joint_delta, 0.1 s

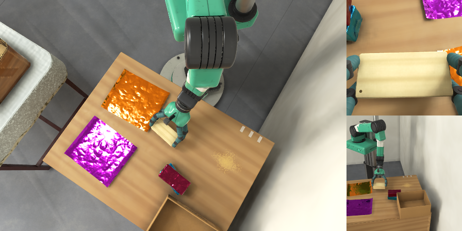R joints -78 64 125 37 -45 99, 259 436 60, 51 35 -79, 57 -82 0, 103, tips 19 -60 148, 18 59 148, -18 59 148, -18 -60 148. Torso joints 916. Camera 254 585 1022, -4 -21 -98, -98 22 -1

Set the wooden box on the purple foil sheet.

R585496479427514463485t500512501i500482501m500482502r500520501
